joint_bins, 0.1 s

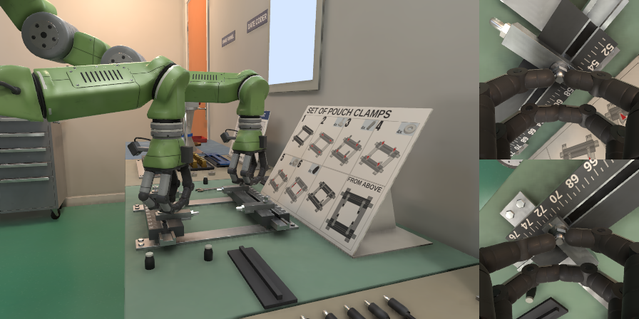R joints -19 -37 71 65 42 -121 11, 396 -91 56, 0 0 -100, 65 76 0, 7, tips 15 -10 130, 18 13 132, -18 5 129, -18 -5 129. L joints -14 34 23 32 146 108 15, 626 60 56, 0 0 -100, 82 57 0, 7, tips 18 11 131, 18 -12 131, -18 -5 129, -18 5 129. Torso joints 768. Base. Camera 323 -712 273, 33 93 -18, 94 -34 1

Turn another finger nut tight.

129 126 130 127 128 129 141 0 128 128 128 128 128 128 128 128 128 128 128 128 128 127 130 127 128 128 114 0 128 128 128 128 128 128 128 128 128 128 128 128 128 128 128 128
